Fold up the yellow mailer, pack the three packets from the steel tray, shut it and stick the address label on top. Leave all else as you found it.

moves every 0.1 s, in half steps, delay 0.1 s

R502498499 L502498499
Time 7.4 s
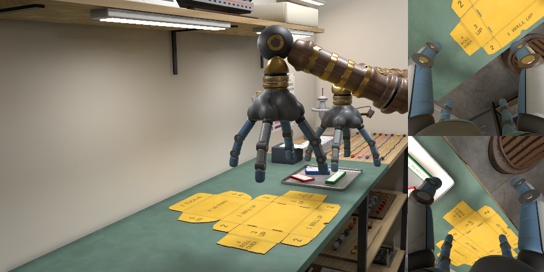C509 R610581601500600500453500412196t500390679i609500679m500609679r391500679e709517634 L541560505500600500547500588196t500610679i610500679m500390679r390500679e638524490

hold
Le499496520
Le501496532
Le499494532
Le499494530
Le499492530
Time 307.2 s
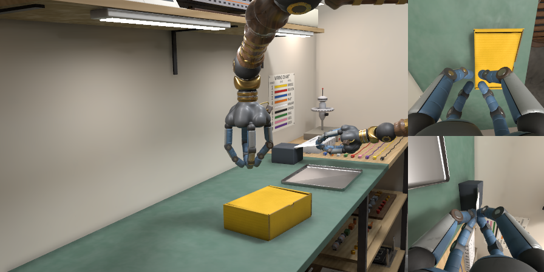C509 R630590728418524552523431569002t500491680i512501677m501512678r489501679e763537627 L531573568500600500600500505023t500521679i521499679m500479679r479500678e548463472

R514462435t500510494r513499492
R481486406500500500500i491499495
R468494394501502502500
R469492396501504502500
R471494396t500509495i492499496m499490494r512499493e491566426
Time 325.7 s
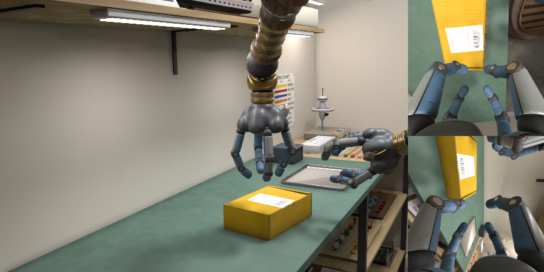C509 R591573551432541561525435572070t500455679i545500679m500544679r456500679e739576516 L537571532500600500600500506060t500539679i540500679m500460679r460500678e552454440

done
